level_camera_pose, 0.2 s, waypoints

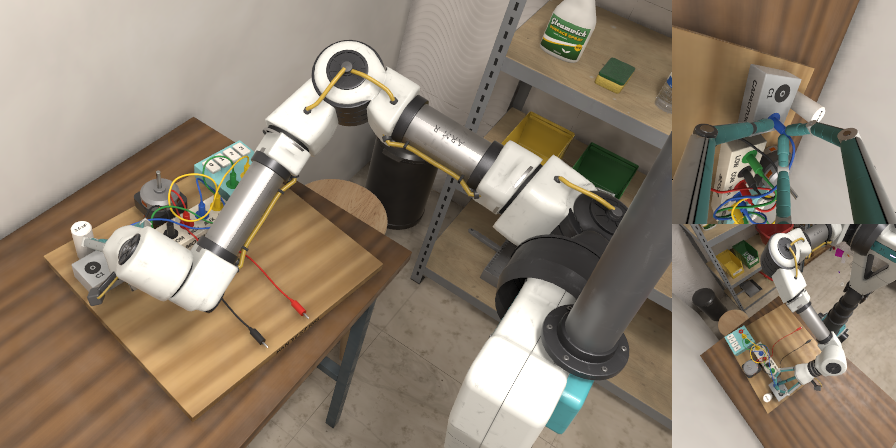R -264 900 718, -39 68 62, -35 -73 58, 13, tips 0 -22 199, 7 5 197, -7 3 196. Camera 1807, 10 74 67, 99 -13 0
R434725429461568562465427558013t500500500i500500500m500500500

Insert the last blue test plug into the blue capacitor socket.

R434724429461568562464427558032t500503500i515507504m486510504
